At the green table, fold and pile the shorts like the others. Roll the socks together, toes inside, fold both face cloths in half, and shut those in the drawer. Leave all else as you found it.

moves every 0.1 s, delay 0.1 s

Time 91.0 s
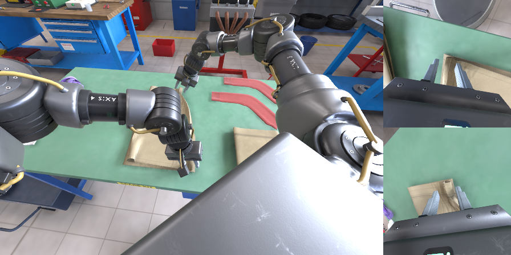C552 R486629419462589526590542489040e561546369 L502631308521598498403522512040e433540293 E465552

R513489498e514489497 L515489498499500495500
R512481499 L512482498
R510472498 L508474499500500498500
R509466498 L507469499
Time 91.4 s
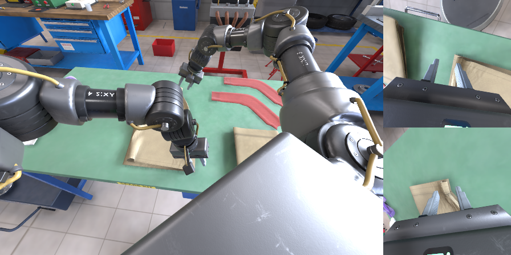C552 R491621419461589526590542489040e567541367 L507624308526596497404526512040e433537293 E465552

R508468498 L506470499500500499500
R505480499 L504481499
hold
hold
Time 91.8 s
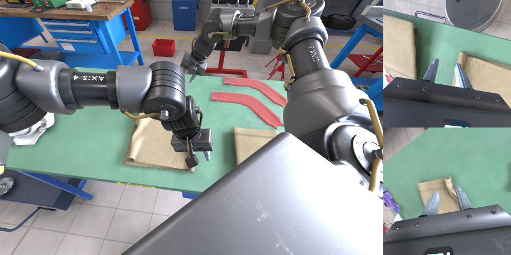C552 R493613418462589526590542489040e569537367 L509616308527596497404527512040e433532292 E465552

hold
B500500499
B501500490
B503500473
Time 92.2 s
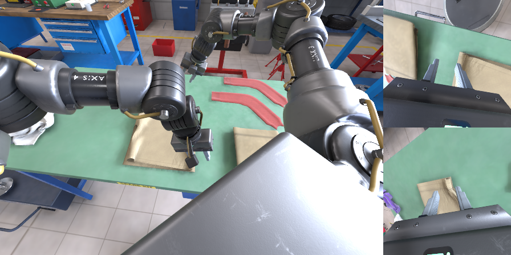C552 R493613418462589526590542489040e569537367 L509616308527596497405527512040e433532292 E465552

R502500501 B506500455
B507500442
R503500501 B508500436
R502500499 L501500499 B507500436
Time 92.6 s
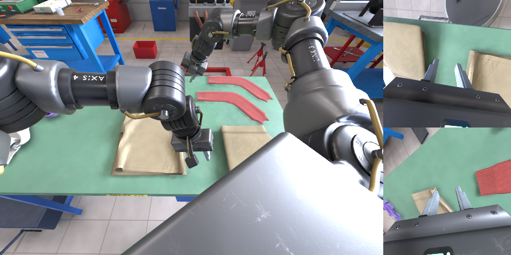C552 R493613419462589526590542488040e566537367 L509616308527596497405527512040e432532289 E465552

B507500444
R499499499 B505500457
B503500474
R497499499
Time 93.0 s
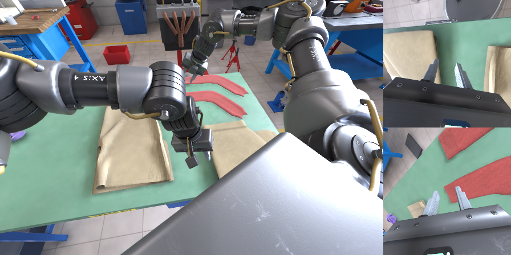C552 R494613419461589526590542489040e570537366 L509616308527596497404527512040e433532292 E465552

R496499498 L498499499
R497499499
hold
hold
